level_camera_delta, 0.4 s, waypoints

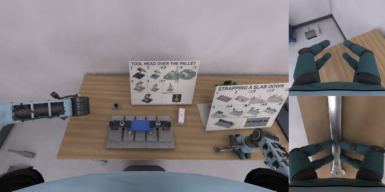R 529 793 149, -1 100 0, -9 0 100, 13, tips 19 -16 107, 19 13 107, -19 14 108, -19 -15 107. L -389 559 293, -69 65 32, 42 0 91, 30, tips 18 23 131, 19 -23 131, -19 -23 131, -19 23 131. Base. Head 0 57. Camera 1588, 0 84 54, 100 0 0

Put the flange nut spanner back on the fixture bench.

R500503500500500500520t500491502i500511502m500512501r500489502 L501500500500500500499i500500500m500500500r500500500 B500500500
